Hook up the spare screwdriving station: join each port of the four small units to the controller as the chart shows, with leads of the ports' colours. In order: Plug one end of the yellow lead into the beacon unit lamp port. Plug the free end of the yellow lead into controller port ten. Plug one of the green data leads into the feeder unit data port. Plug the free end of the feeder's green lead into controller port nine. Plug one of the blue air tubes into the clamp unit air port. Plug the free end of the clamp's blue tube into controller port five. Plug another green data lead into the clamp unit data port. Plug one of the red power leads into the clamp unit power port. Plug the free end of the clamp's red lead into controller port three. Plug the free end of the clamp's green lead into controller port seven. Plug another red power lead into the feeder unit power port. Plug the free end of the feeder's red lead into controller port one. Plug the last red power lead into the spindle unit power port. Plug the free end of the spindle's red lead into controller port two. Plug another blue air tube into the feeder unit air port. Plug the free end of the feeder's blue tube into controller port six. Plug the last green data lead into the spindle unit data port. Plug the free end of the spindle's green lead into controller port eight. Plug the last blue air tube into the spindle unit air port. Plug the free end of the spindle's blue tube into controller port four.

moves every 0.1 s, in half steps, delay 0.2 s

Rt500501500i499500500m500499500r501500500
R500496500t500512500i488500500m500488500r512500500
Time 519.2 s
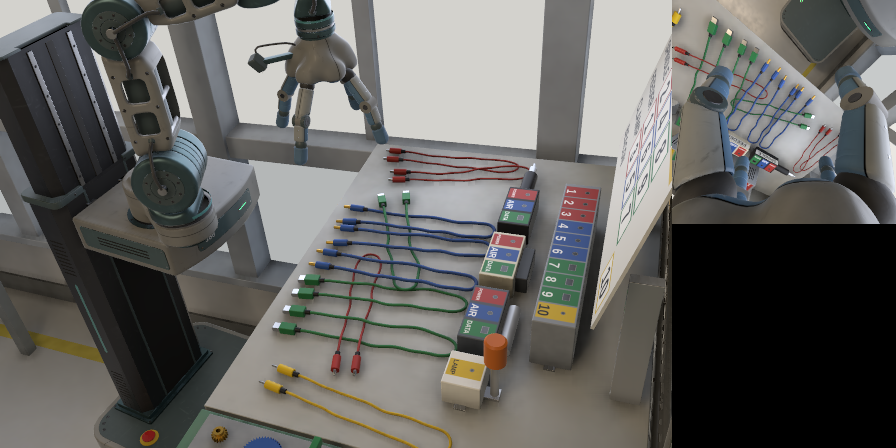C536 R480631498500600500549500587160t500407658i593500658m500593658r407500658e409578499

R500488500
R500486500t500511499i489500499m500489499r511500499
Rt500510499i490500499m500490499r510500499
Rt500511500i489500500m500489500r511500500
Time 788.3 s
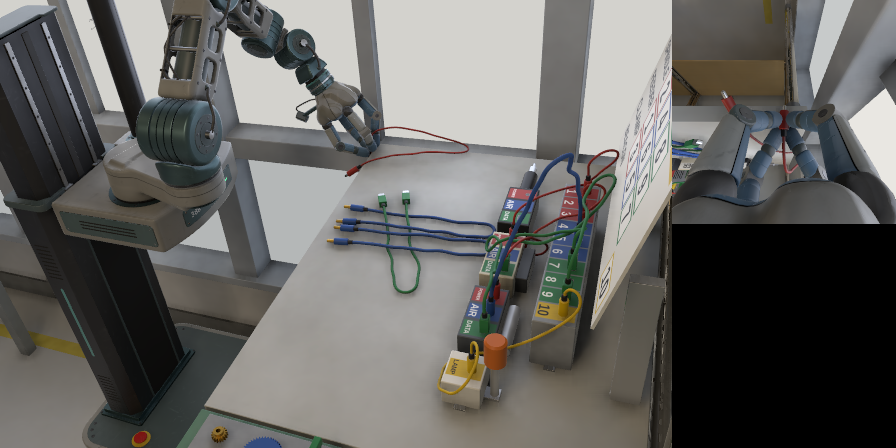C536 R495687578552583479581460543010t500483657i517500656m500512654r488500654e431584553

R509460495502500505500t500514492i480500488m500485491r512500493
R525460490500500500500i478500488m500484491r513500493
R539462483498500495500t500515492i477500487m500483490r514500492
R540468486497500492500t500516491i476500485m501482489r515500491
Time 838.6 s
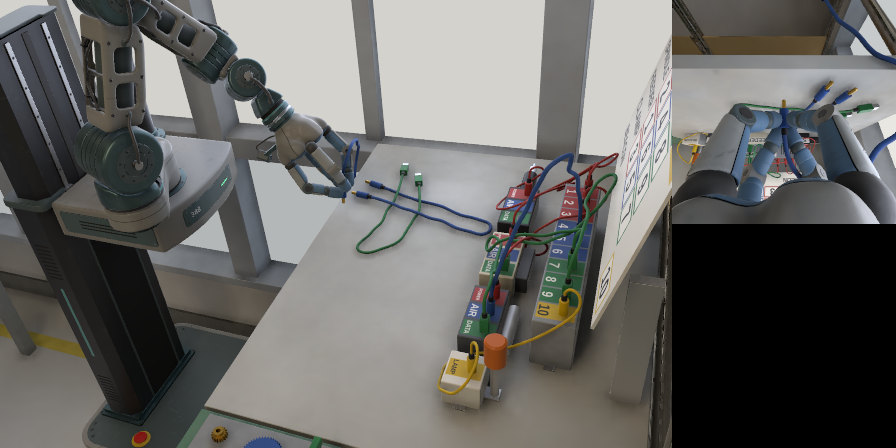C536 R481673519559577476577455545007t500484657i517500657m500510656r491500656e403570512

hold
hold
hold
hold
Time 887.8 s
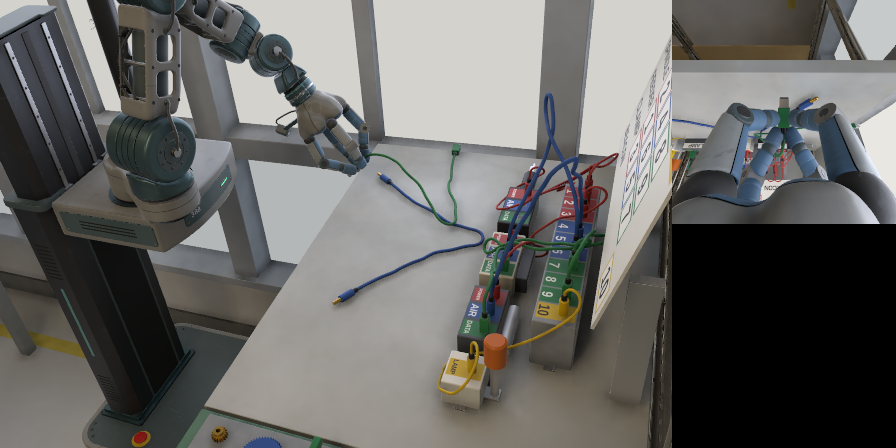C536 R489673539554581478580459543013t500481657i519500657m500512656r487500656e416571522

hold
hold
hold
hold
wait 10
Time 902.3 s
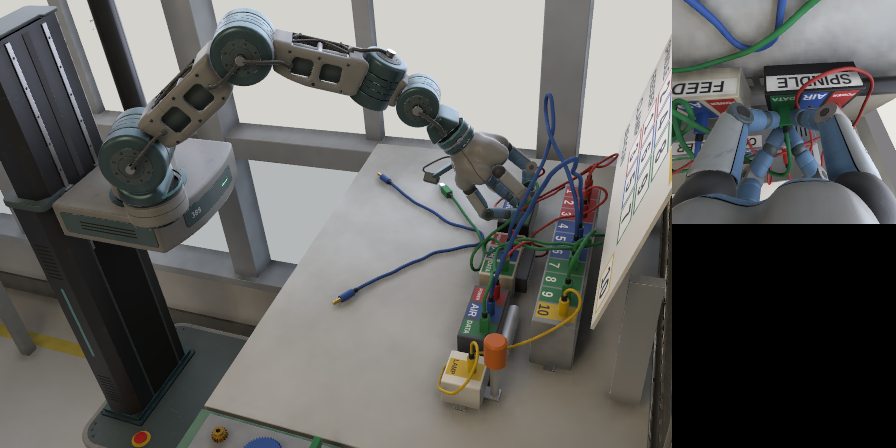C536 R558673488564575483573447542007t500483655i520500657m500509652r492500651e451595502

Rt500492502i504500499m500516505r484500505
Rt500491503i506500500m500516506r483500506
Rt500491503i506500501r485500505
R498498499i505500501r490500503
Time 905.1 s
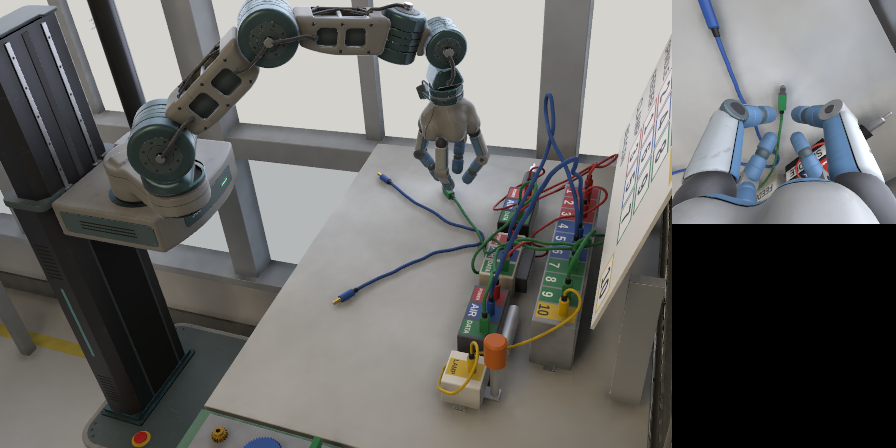C536 R533677523503600500591497459034t500473657i526500658m500526658r473500658e461594514

hold
hold
R500504500495502497500
R501506498488504497500
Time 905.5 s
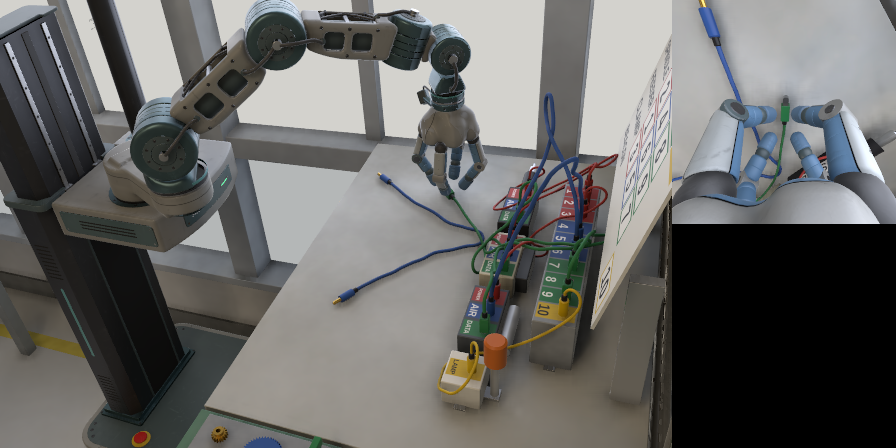C536 R532680524500600500591500459034t500473657i526500658m500526658r473500658e463596515

R501506498485504495500
R502508496481504493500
R502512496483504494500
R501514498486504496500
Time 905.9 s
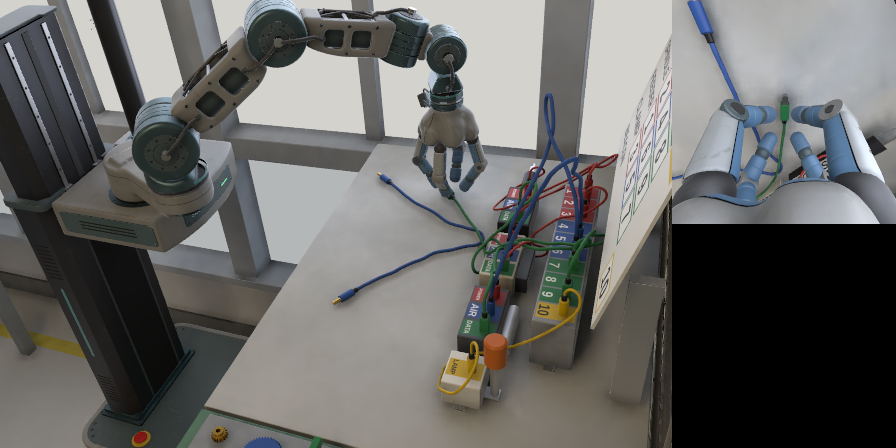C536 R532681524502600494590495457034t500473657i526500658m500526658r473500658e462595518

R500520500
R500520500496500498500
R500514500
hold
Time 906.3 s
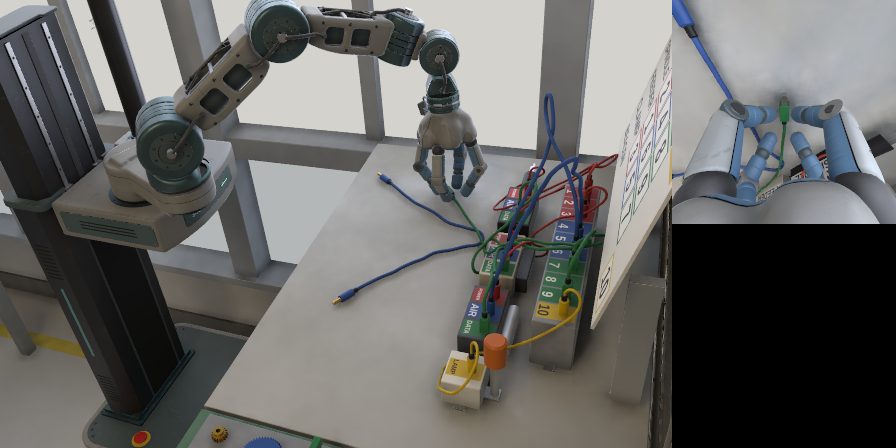C536 R532684523505599484589489455034t500473657i526500658m500526658r473500658e463596523

hold
Rt500504500i495500500m500494500r505500500
hold
Rt500504500r505500500
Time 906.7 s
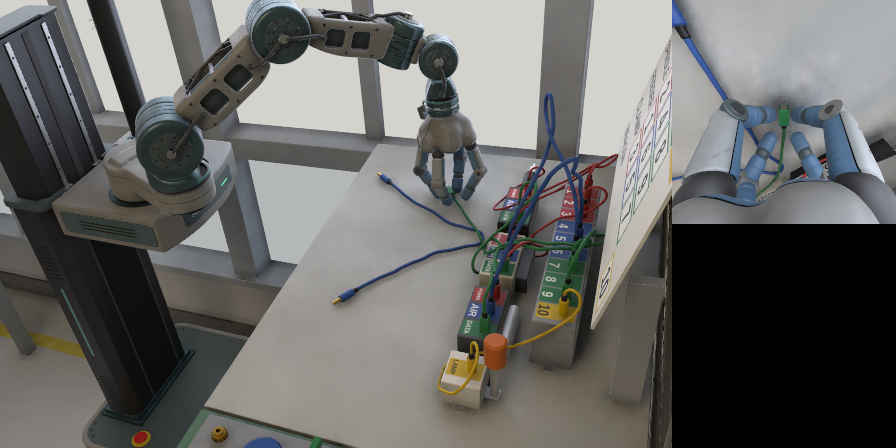C536 R532686523505599484589488455033t500474657i526500657m500526658r473500658e463596523

Ri499500500m500499500r502500500
Rt500502499i496500498m500495498r504500498
hold
R498500499t500502499r504500498
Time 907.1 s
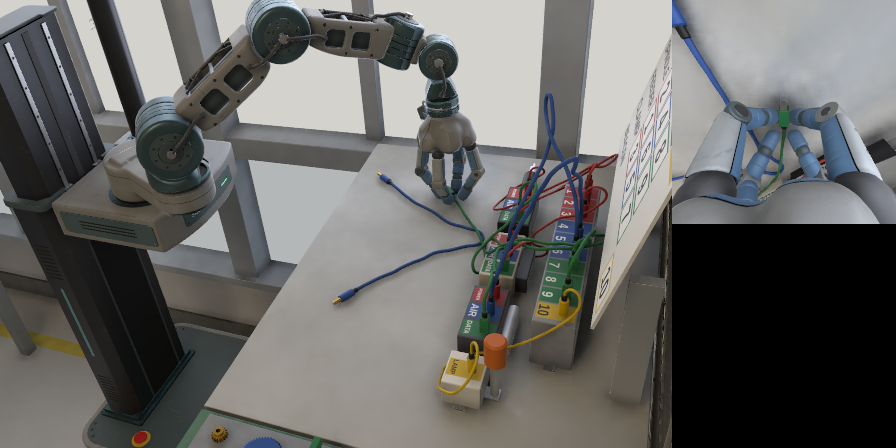C536 R532686523505599484589488455024t500478657i521500657m500521658r478500658e463597523

R497492501500498500500i497500499
R493484501500494500500r501500500
R484486501500486500500
R473492501500478500500
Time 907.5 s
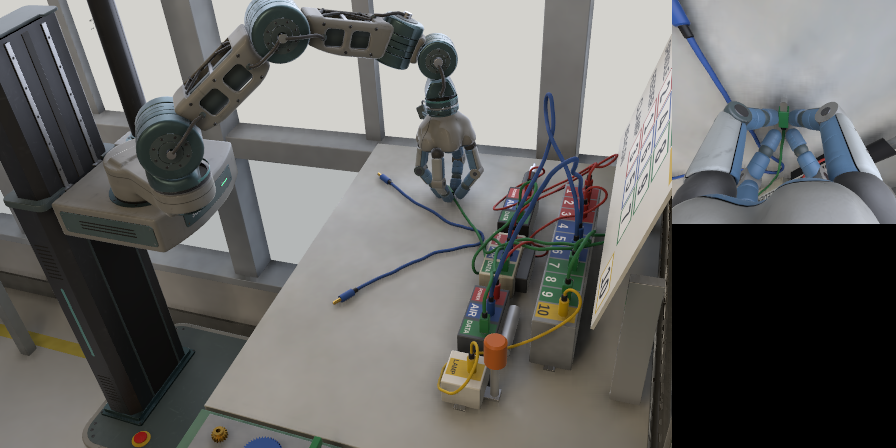C536 R532685523505599484589488456019t500479657i520500656m500517656r482500656e462596523

R463496503500472500500
R457496502500468500500
R447496495500468500500
R440498487500472500500e441474475
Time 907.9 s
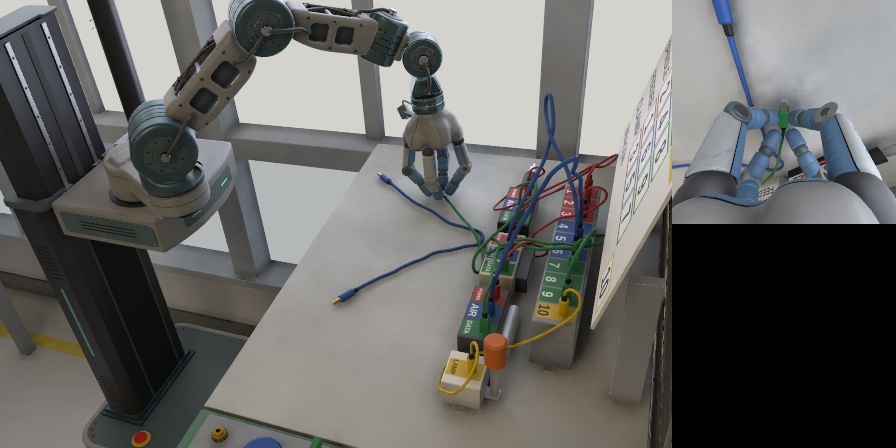C536 R526684523508598485595488472019t500479657i520500656m500517656r482500656e457592521

R437500484499474502500e443478475
R437500484501476503500
R437500484502476501500
R438500482500476500500
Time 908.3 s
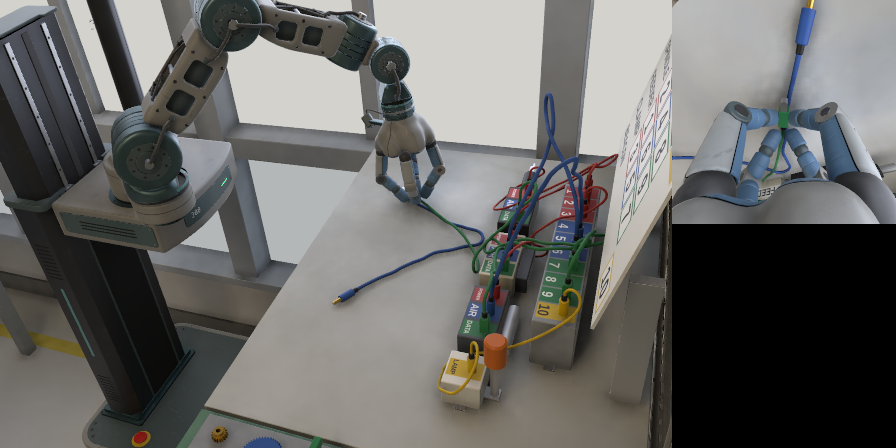C536 R513683521512598486599487493019t500479657i520500656m500517656r482500656e445586517

R437500484499476502500
R437502484501478503500
R437504484502478501500
R437502484502478501500
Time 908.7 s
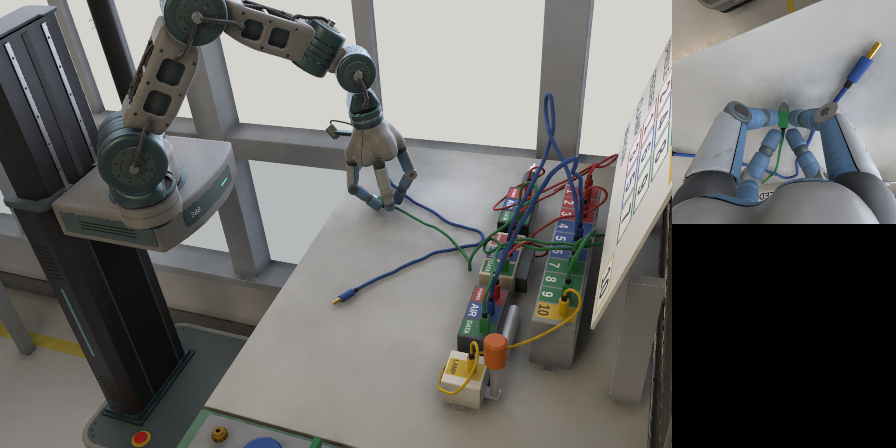C536 R499683517514598489599487511019t500479657i520500656m500517656r482500656e433581512

R436504485499480502500
R437506488499482502500
R437506493500484500500
R437506497500484500500i498499500
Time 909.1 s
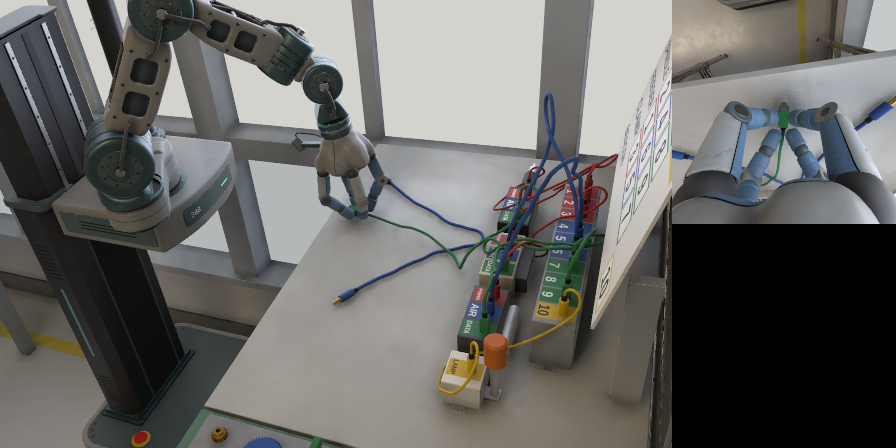C536 R486684514515598491596487526019t500479657i520500656m500517656r482500656e422576508

R438508500500486500500
R444510502499490497500
R455510507494494488500
R464508512490498480500
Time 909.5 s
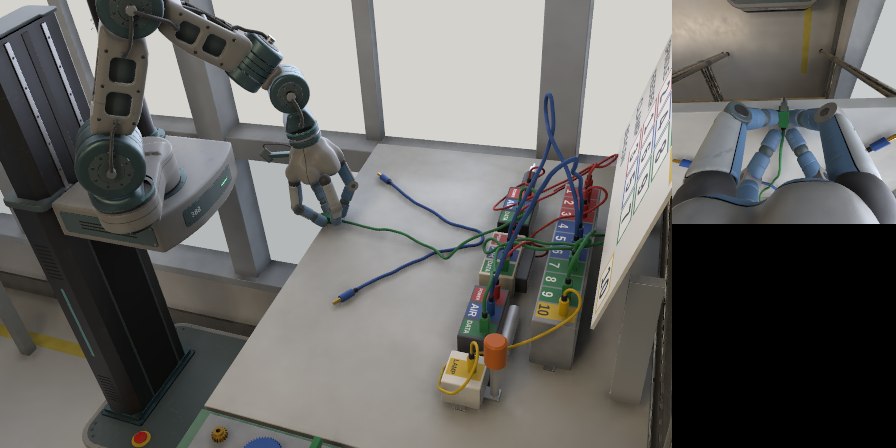C536 R473686514517598493592487537019t500479657i520500657m500517656r482500656e412573506

R470508512489500477500
R473510511492500479500
R476516509494500484500e483504518
R481520509496500489500i498499499
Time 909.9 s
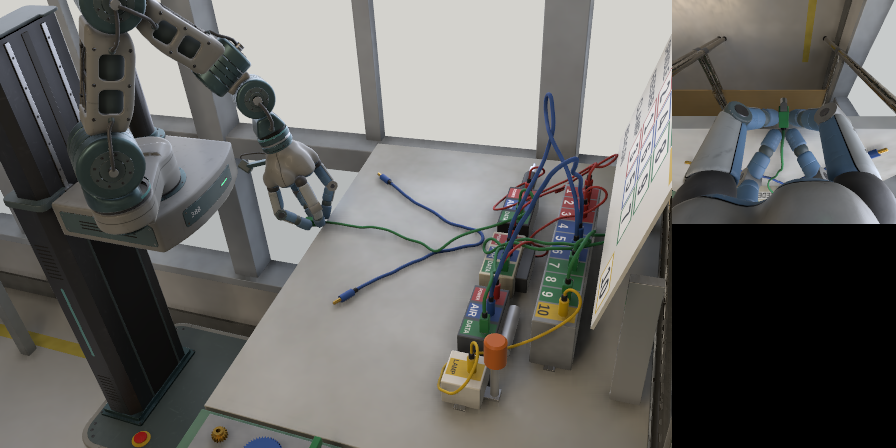C536 R465688516531594487589476540019t500479657i520500657m500517656r482500656e404571508

R487516505t500501500i499500500
R495508502t500499500i501500500m500501500r499500500
Rt500496500i504500500m500504500r496500500
Rt500495500i505500500m500505500r495500500
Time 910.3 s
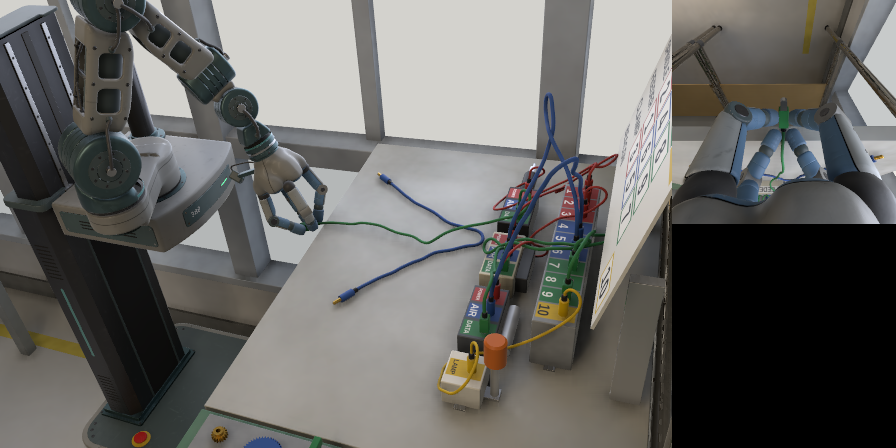C536 R462691517538591485587471540019t500479657i520500657m500517656r482500656e402572511

hold
Rt500499500i504500500m500505500r497500500
Rm500505501r497500501
Rt500499500m500505501r497500501
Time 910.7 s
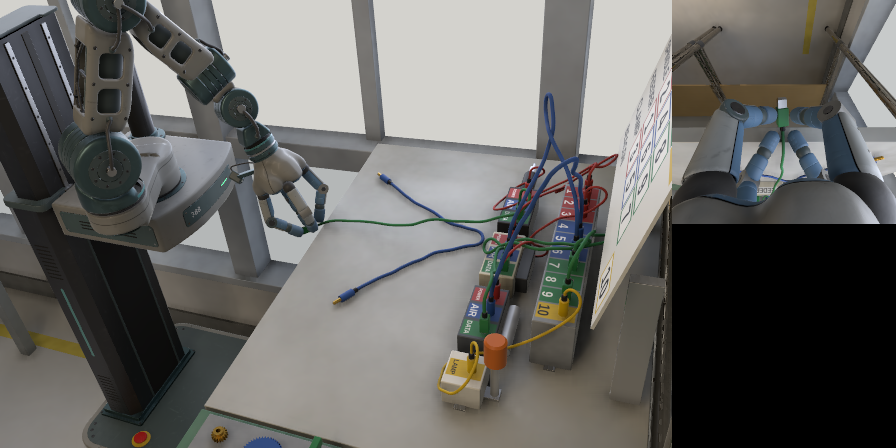C536 R462691517537591485587471540028t500474657i525500658m500521656r477500656e402572511

Rt500499501r497500501
Rm500502501
Rr498500501
hold
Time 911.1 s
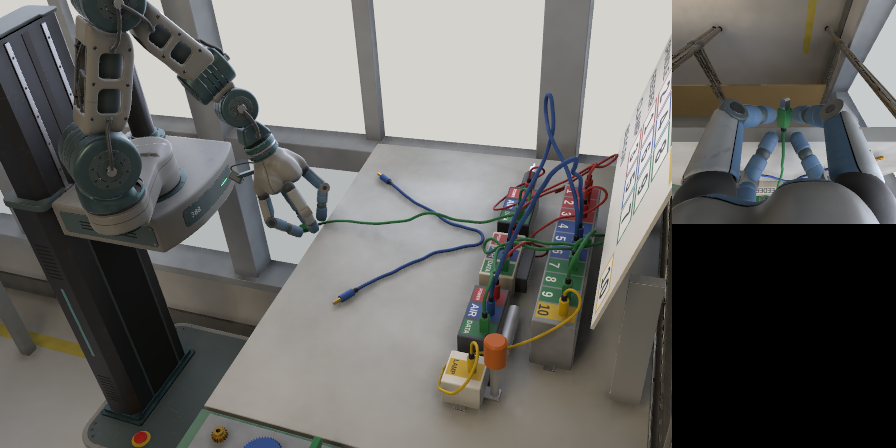C536 R462691517537591485587471540034t500473657i527500657m500526657r474500657e402572511

hold
Rt500496500i504500500m500505500r495500500
hold
Rt500496500i504500500m500504500
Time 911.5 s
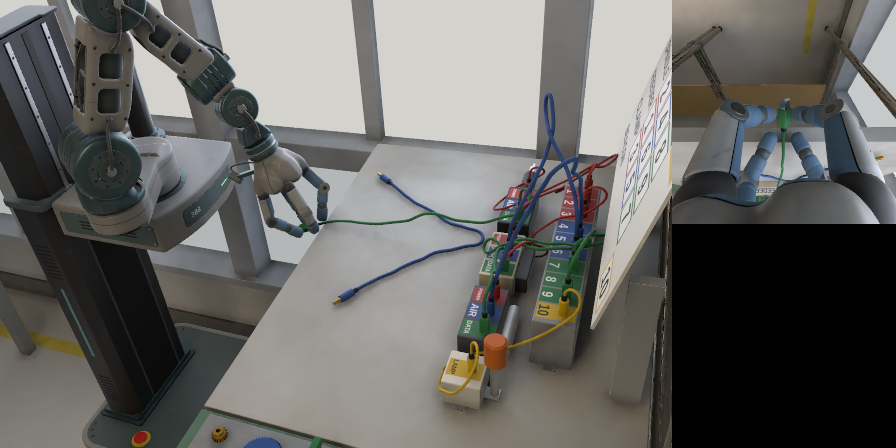C536 R462691517537591485587471540035t500473658i527500657m500527657r473500658e402572511

hold
hold
hold
hold
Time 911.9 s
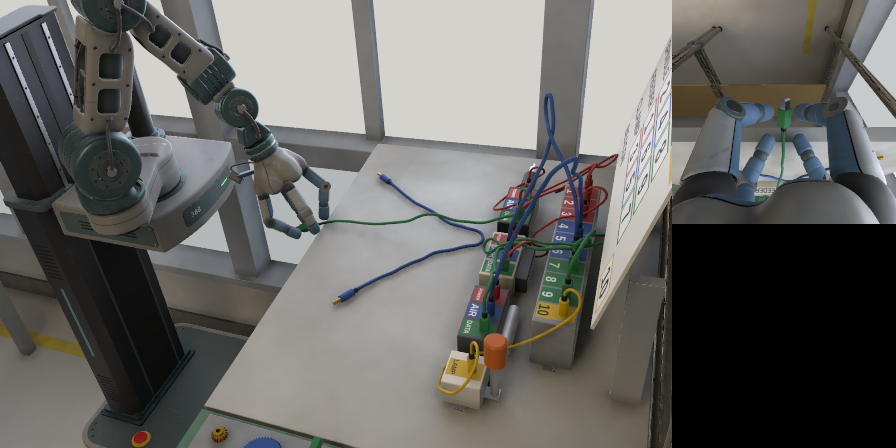C536 R462691517537591485587471540043t500469658i531500658m500531657r469500657e402572511

hold
R502500501498500499500t500502500i499500500m500499500r501500500
R501500503492502498500t500503499i496500499m500496499r504500499
R500500504484504497500t500509496i487500495m500487495r513500495
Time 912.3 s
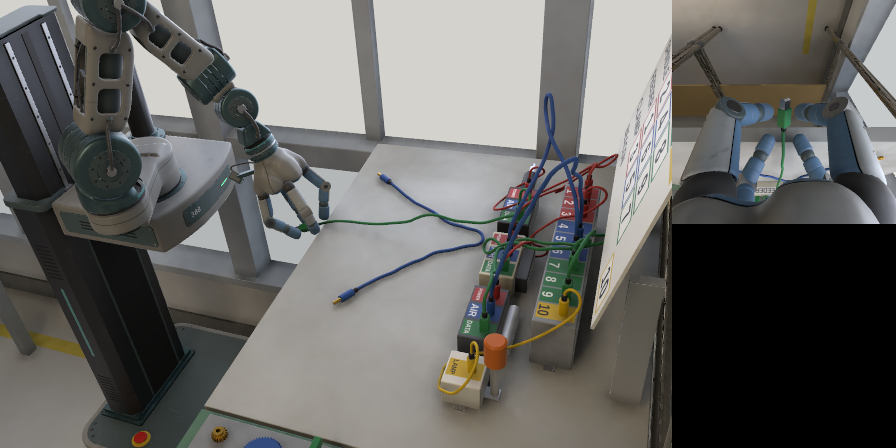C536 R462691517537591485587471540044t500469658i531500658m500531657r468500657e402572511

R500502504476504495500t500503499i495500499m500496499r504500499
R500504504469506496500t500507498i489500496m500490496r510500496
R501502507465508495500t500496503i506500503m500506503r495500503
R501502507463508494500t500496502
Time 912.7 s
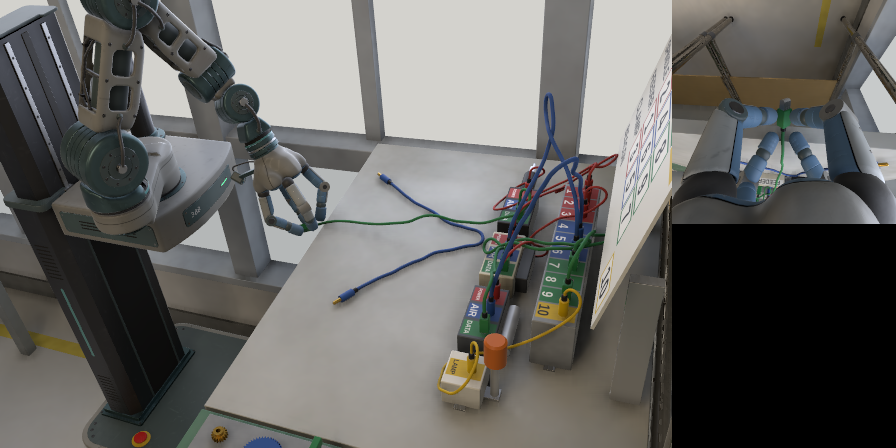C536 R462691517539588471587475542030t500475656i523500655m500524655r476500655e404573517

R499502506463508494500m500507503r493500503
R501502507463508494500e536538588
R501504507464508492500i501500500
R501504507464508492500e533546595
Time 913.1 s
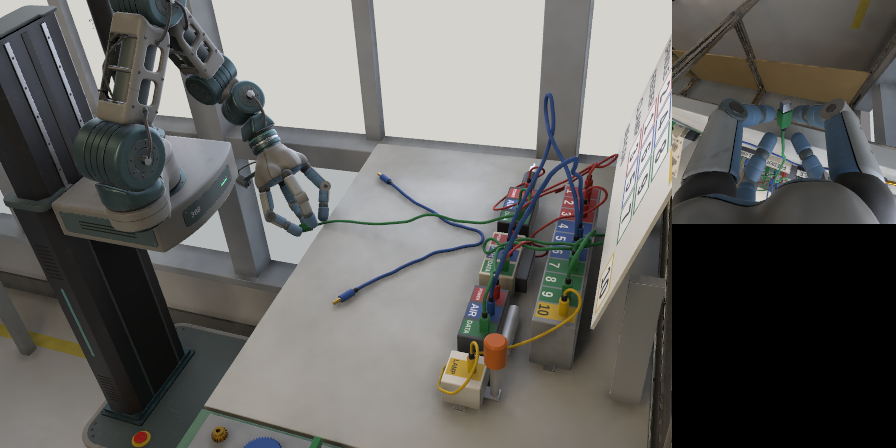C536 R462691518540575447589483542038t500471658i528500658m500528657r472500657e411580533

R499504506465508495500
R501504507465508495500e524552589
R498504504465508495500
R500502504467506495500e521558583
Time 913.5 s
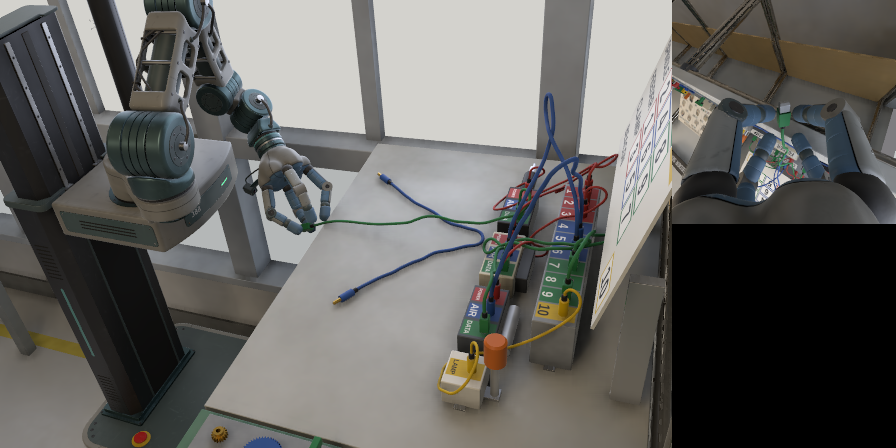C536 R462692519539557428591489541038t500471658i529500657m500528657r471500657e418590552

R501502503473506496500
R501502503482504496500
R500502500492502498500
hold
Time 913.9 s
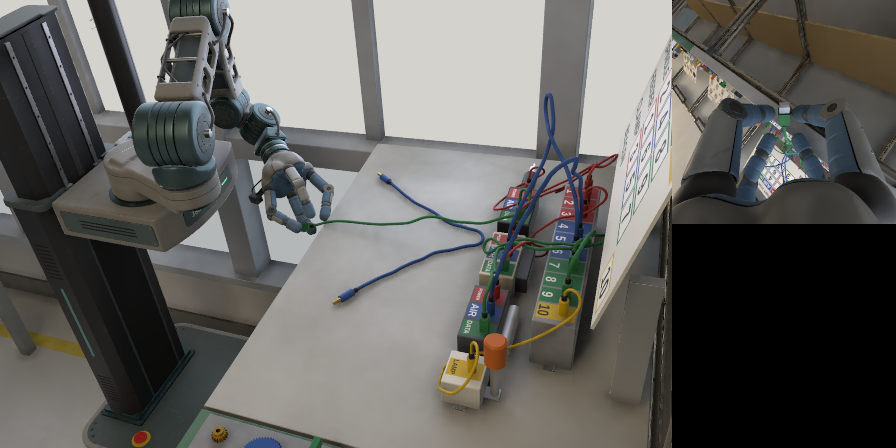C536 R462692520537538415592495538038t500471658i529500657m500529657r471500657e422601568

hold
hold
R499500502t500505500i495500500m500495500r505500500e504494511
R499498502
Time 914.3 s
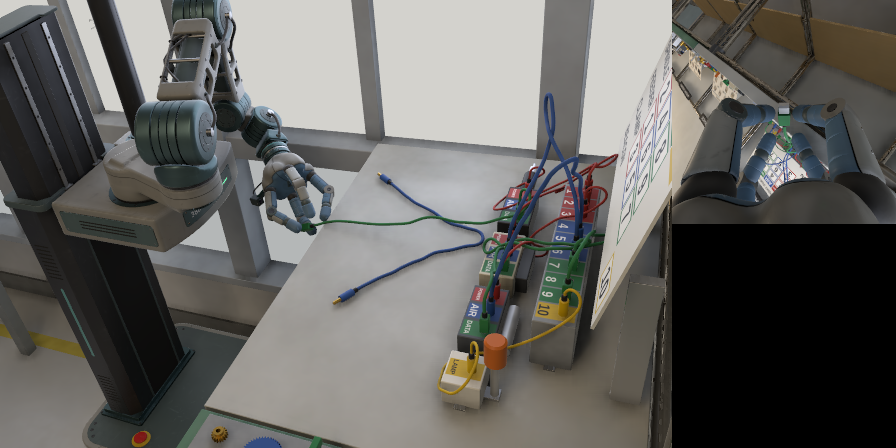C536 R462692520537536414592495538038t500471658i529500657m500529657r471500657e422604571

R501498503t500505500i495500500m500495500r505500500
Rt500505500i495500500m500495500r505500500
Rt500505500i495500500m500495500r505500500
Rt500503498i496500498m500496498r504500498
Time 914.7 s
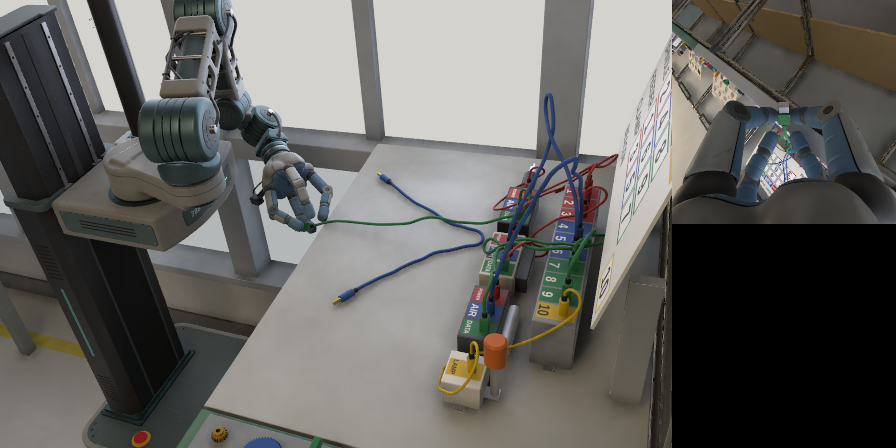C536 R462692520537536414592495538028t500476658i524500657m500524657r476500657e423603572

R498500499506498501500t500502498i495500497m500496498r504500498
R499500497515496501500t500505498i493500497m500495498r505500498
R498500495523494502500
R498502495530492503500t500504499
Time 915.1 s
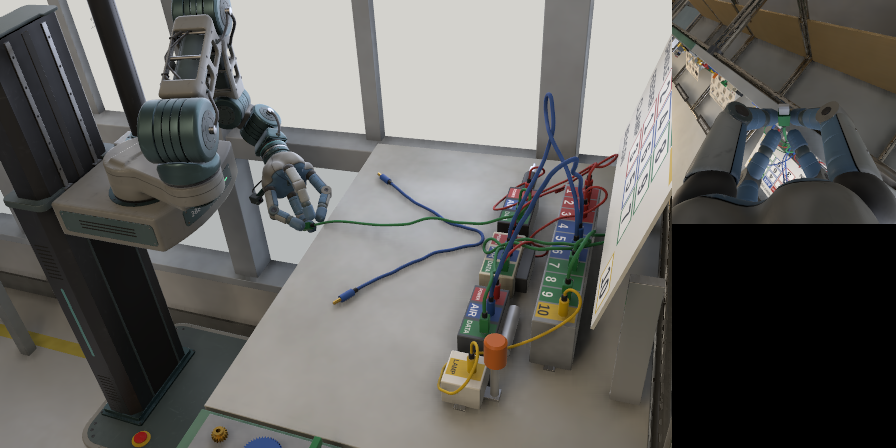C536 R462692520538539416592494539021t500478657i521500657m500519656r481500656e422602571

R498502495532490502500
R498502495534490503500
R498500495534492503500
R498502495534492503500e484454422
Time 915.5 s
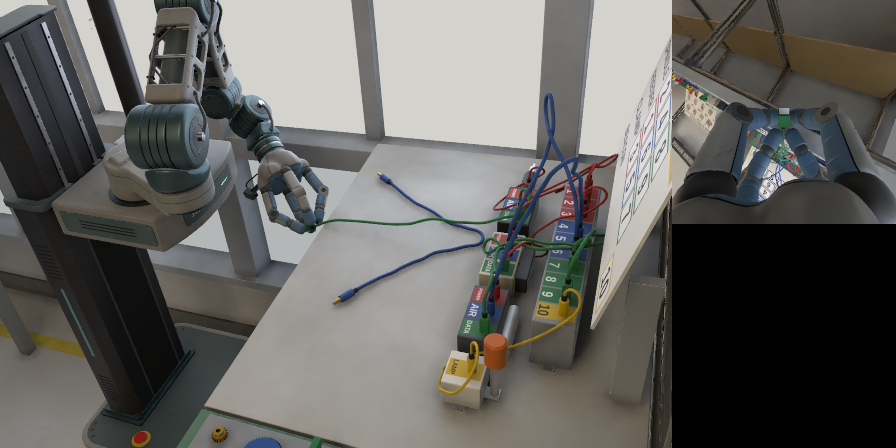C536 R462693519542556429590487542017t500479657i521500657m500515655r484500655e420592560

R498502495534490503500e477460416
R499502493534490503500
R497502492534490503500e473468417
R498504495533490505500
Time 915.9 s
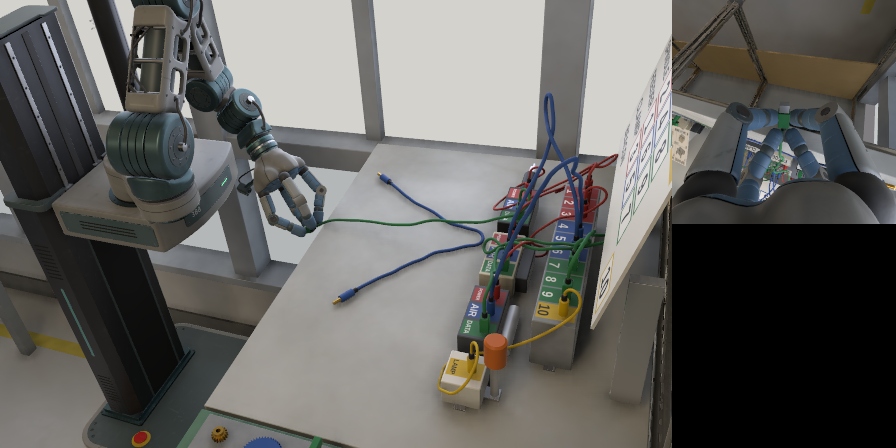C536 R462693519545573448587477544017t500479657i521500657m500515655r484500655e416582543

R496502494531490504500
R501502494530492503500
R500502496526494501500
R500500496518496500500
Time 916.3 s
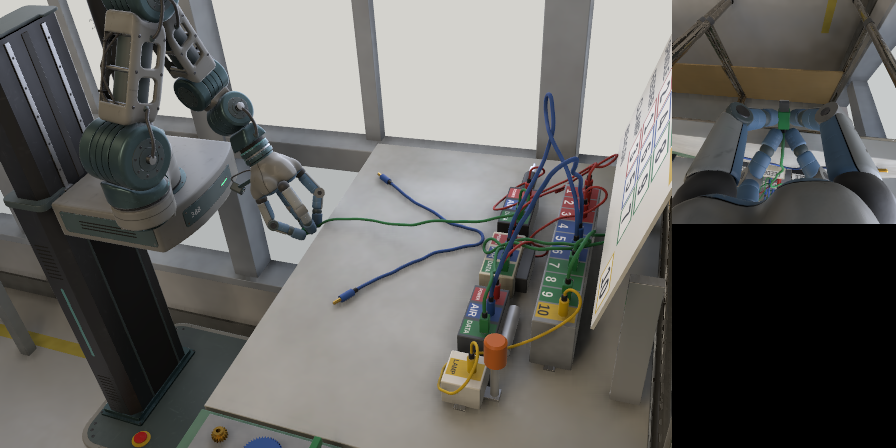C536 R462694518546584470585469543017t500479657i521500657m500516655r484500655e410575526

R501500498508498502500
hold
R500500500502500501500
hold
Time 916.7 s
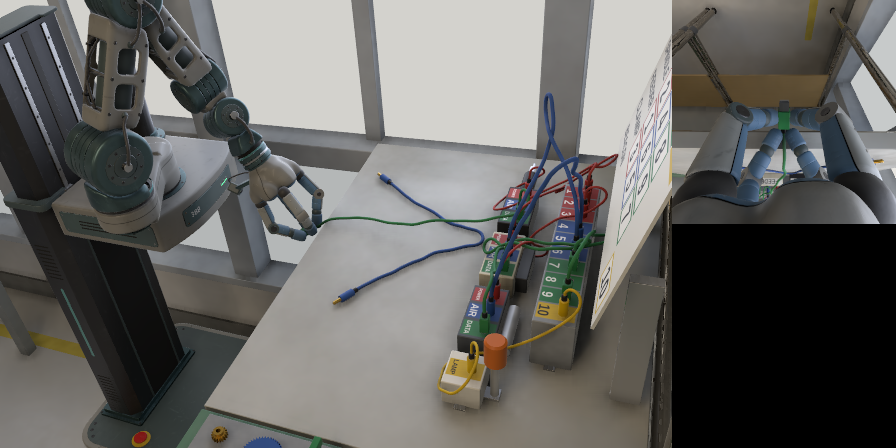C536 R462695518546586480584465542017t500479657i521500657m500516655r484500655e406574518

hold
hold
R500504500502500505500i495500498e498504495
R501508498504500511500t500503499i496500499m500501501r499500501e499504488
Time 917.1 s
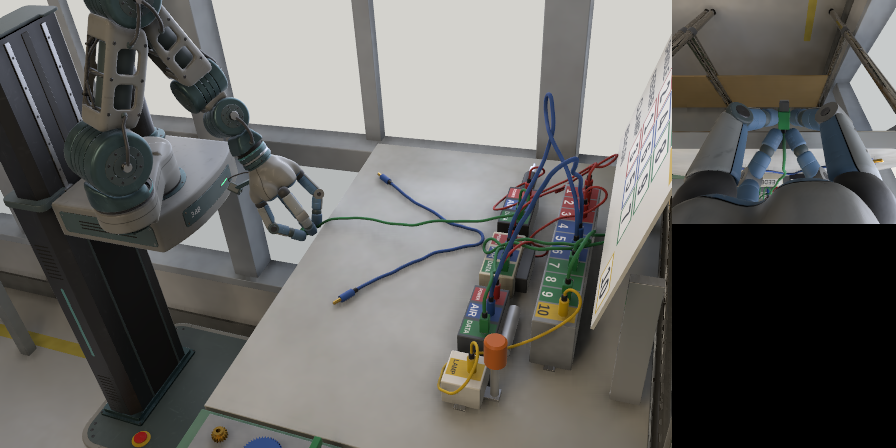C536 R462694518546587481584465542017t500479657i521500657m500516655r484500655e406573517

R503510499505500513500i497500499m500502501r498500501e504502486
R503508499507500514500e508502484
R503508499507500514500
R503508499507500514500t500502500i497500499m500501501
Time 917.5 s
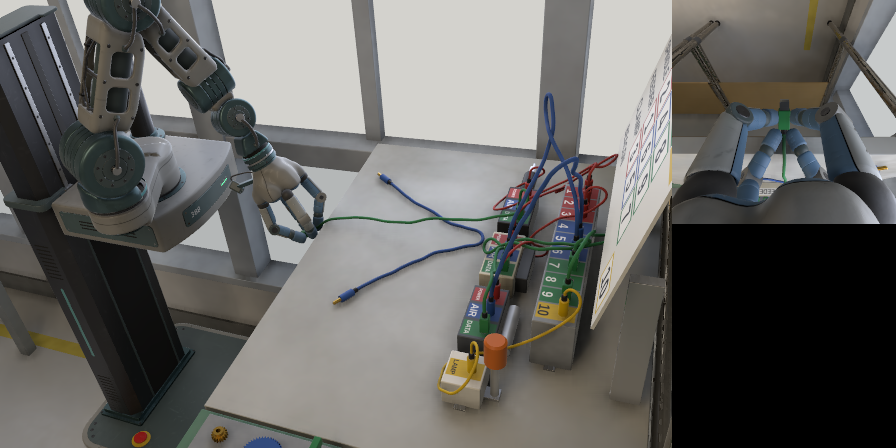C536 R462696518540590483586470541019t500479657i522500658m500517656r483500656e406574516

R503508499507500514500r499500501
R503506499506500512500m500501500
Ri497500499m500501500r499500500
Rr499500500
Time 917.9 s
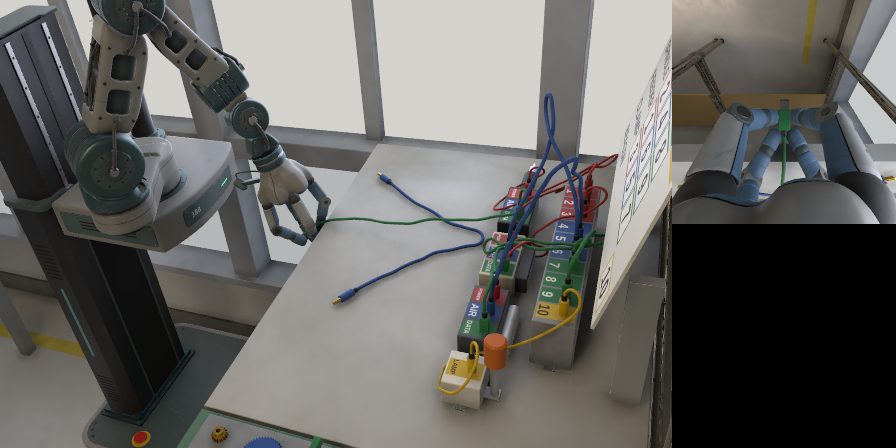C536 R462698517530595488589477540020t500479658i522500658m500518657r482500657e409574513

Ri498500499
R500500500t500501499m500501500
hold
Rt500508496i487500494m500490495r510500495
R497502501t500518490i473500485m500476486r524500486
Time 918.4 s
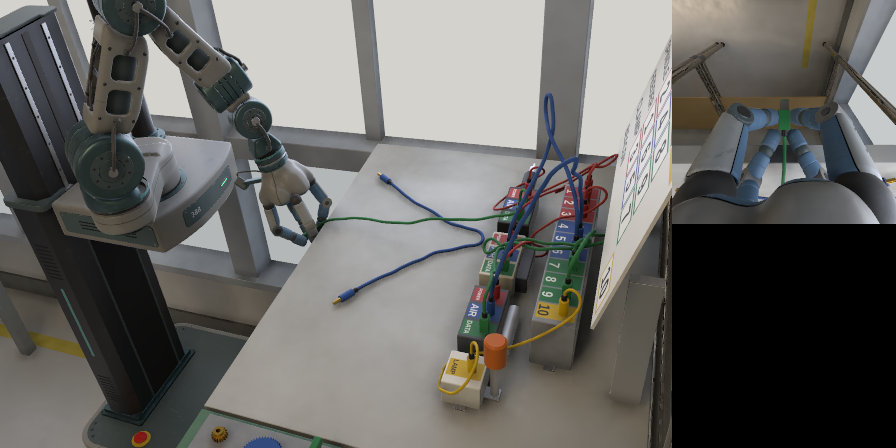C536 R462698517529595488589478539021t500479658i522500658m500519657r481500657e409574512

Rt500526484i461500474m500465476r534500476
Rt500527484i460500472m500469477r531500477
R500498500t500524486i464500475m500474481r526500481
R499496502t500524486i463500474m500477483
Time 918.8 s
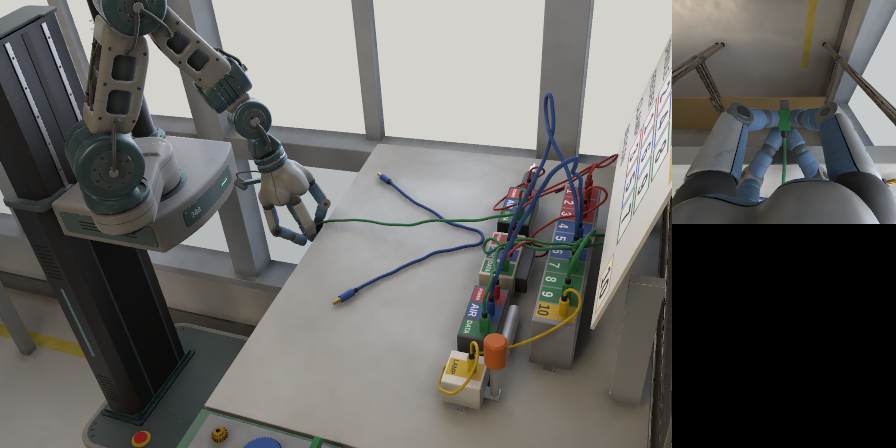C536 R462698518529595488589478539011t500481656i520500657m500512653r489500653e409574512

R499486502t500521488i466500477m500480485r519500486
R500474500499500497500t500522487i465500476m500478484r521500485
R501456498498500495500t500523486i463500474m500476481r523500482
R501438498496500494500t500523485i462500472m500474479r525500480
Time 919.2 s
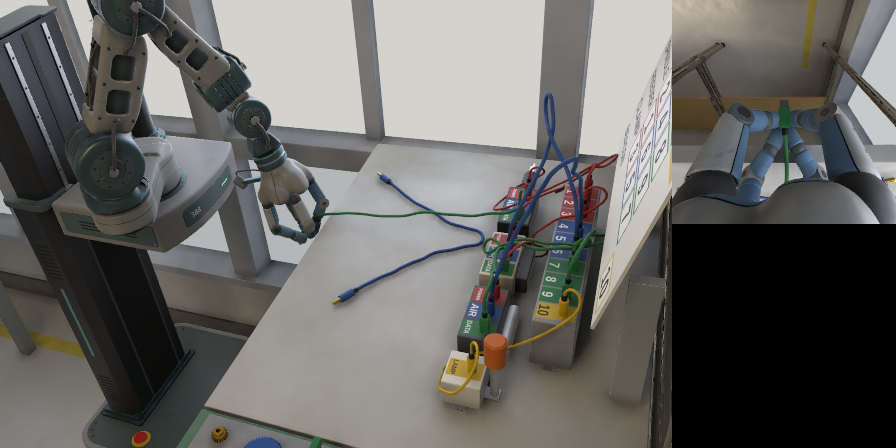C536 R461697518529595488589478539006t500483655i519500657m500508652r492500651e408574512

R511430496495500491500t500522486
R525432490493500486500t500521487
R543444483492500483500
R559458477490500480500
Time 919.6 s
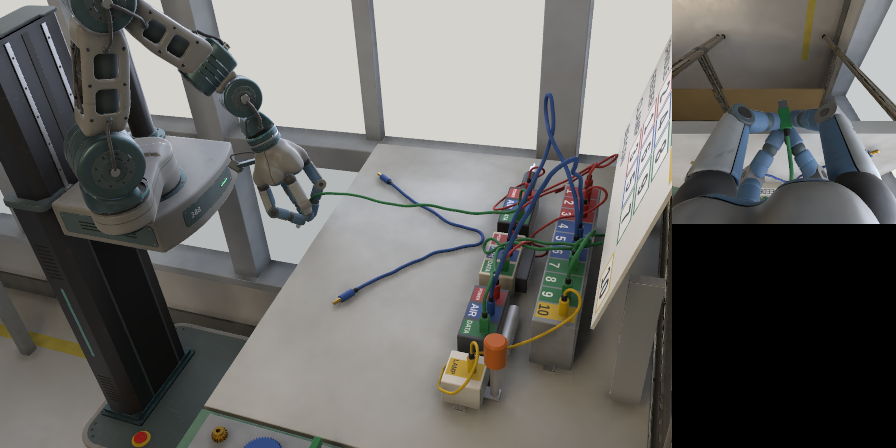C536 R462685517534593486588474540004t500486654i519500657m500509652r492500652e398570507

R562470476491500478500
R550478479493500481500
R531486486496500489500
hold
